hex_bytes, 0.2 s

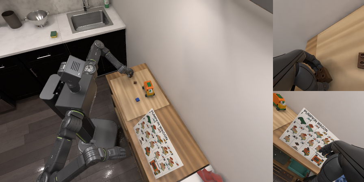R -104 916 169, 0 100 0, 94 0 33, 81, tips 13 -10 103, 18 89 104, 3 90 105, -11 90 102, -24 88 86. L -37 1220 1006, 2 100 2, -65 3 -76, 30, tips 13 -16 104, 20 -58 105, 5 -59 105, -8 -34 55, -18 -33 50. Base. Camera 2068, 2 83 55, 100 -2 0

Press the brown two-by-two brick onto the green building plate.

8008008008008008000008008008008008008008008008008008008008008008008008017E1800800800D9880E75A7CD7F784A7EA80084A7DF8008007DF80C8007EC800800800
